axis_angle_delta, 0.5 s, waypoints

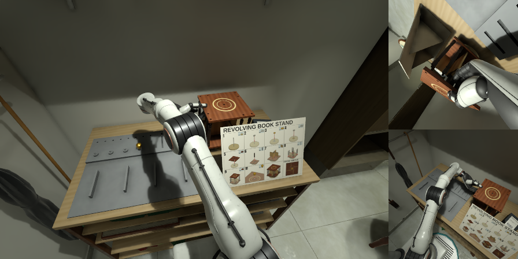R 722 -53 1070, 7 -96 29, -2 -29 -96, 8, tips 23 60 174, 33 90 177, 8 89 177, -14 61 79, -31 60 72. Base. Camera 25 141 1568, 72 -14 -67, -19 -98 0

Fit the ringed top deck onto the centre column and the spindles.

position: 0.0 0.0 -1.4; rotation: -0.70 -0.07 0.71 1.2; gripper: 0.0; thumb: 0.2 3.5 -1.9; index: -0.1 -1.2 -0.3; middle: -0.1 -1.4 -0.5; ring: 0.0 0.0 0.0; little: 0.1 0.0 0.0
base: 0.0 0.0 0.0
